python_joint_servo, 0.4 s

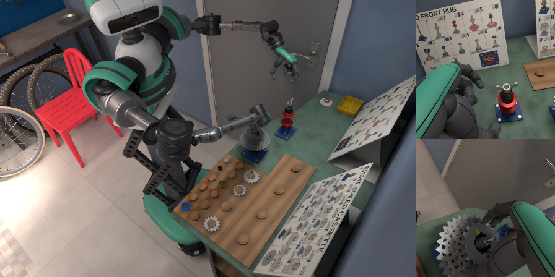R joints 89 31 -107 87 123 -48 -61, 444 -5 140, 0 1 -100, -17 99 1, 72, tips 15 3 124, 24 90 125, 6 91 125, -10 41 59, -21 41 53. L joints 45 59 -39 101 79 -60 25, 525 213 251, -8 -42 -90, -98 19 -1, 40, tips 15 -9 117, 15 -85 118, 6 -43 75, -9 -40 66, -21 -39 60. Torso joints 381. Base. Camera 567 -792 995, -26 62 -74, 95 28 -10
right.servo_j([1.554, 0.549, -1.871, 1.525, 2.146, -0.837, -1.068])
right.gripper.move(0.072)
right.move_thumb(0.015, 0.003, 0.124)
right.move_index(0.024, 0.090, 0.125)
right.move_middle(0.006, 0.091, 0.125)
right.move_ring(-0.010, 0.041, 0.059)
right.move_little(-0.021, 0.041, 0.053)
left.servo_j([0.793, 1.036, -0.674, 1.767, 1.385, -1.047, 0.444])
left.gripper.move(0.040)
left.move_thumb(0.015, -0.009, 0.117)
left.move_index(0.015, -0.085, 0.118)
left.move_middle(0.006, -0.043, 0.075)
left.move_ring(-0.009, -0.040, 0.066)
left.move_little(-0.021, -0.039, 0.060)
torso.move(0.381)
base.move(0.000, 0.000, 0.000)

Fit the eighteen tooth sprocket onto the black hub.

right.servo_j([1.548, 0.548, -1.872, 1.526, 2.137, -0.826, -1.069])
right.gripper.move(0.057)
right.move_thumb(0.015, 0.010, 0.124)
right.move_index(0.024, 0.087, 0.125)
right.move_middle(0.006, 0.088, 0.125)
left.move_thumb(0.016, -0.009, 0.117)
left.move_index(0.015, -0.084, 0.118)
left.move_ring(-0.009, -0.040, 0.065)
